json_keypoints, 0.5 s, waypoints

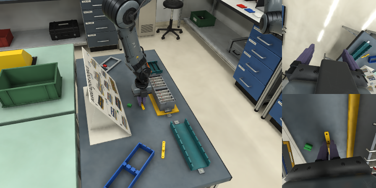R -15 -429 864, 0 0 -100, 28 96 0, 11. L 461 -53 1154, 0 0 -100, 0 -100 0, 94. Base. Camera 625 -867 1631, -61 42 -67, 55 83 1
{"right": {"points": [-15.3, -429.0, 984.0, -19.4, -443.9, 863.9, -10.7, -413.8, 864.0]}, "left": {"points": [461.0, -52.7, 1274.1, 461.0, -109.7, 1154.1, 461.0, 4.3, 1154.1]}, "base": [0.0, 0.0, 0.000]}

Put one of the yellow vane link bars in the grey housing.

{"right": {"points": [-20.2, -419.1, 1025.7, -22.6, -428.6, 905.7, -17.1, -409.3, 905.7]}}
